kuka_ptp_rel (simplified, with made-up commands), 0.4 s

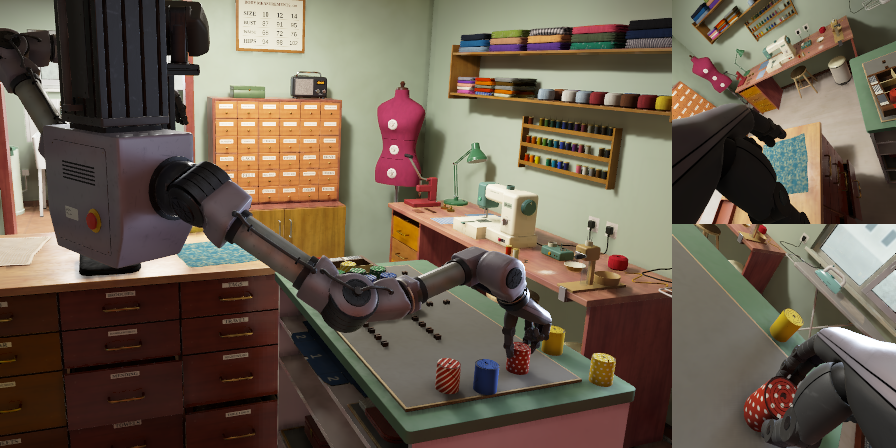R joints 27 50 67 46 -64 -3, 540 -675 966, 0 0 -100, 97 -26 0, 43, tips 15 16 125, 23 74 126, 5 74 126, -11 40 66, -27 38 60. L joints 18 138 119 125 -51 25, 416 414 1378, 0 0 -100, -100 0 0, 96, tips 15 12 123, 26 -105 124, 5 -106 125, -16 -106 122, -40 -102 103. Torso joints 803. Base. Camera -699 -1166 1545, 75 62 -24, 64 -77 3

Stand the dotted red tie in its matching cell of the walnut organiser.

R: PTP_REL {A1 1.11, A2 1.46, A3 2.52, A4 0.58, A5 -3.24, A6 1.27}
R: GRIP(24.7)
R: SET_thumb({thumb_x 1.0, thumb_y 13.8, thumb_z -2.6})
R: SET_index({index_x -1.3, index_y -4.9, index_z -1.0})
R: SET_middle({middle_x 0.0, middle_y -3.2, middle_z -1.8})
R: SET_ring({ring_x 0.0, ring_y 0.0, ring_z -3.1})
R: SET_little({little_x 0.2, little_y 0.1, little_z -2.4})
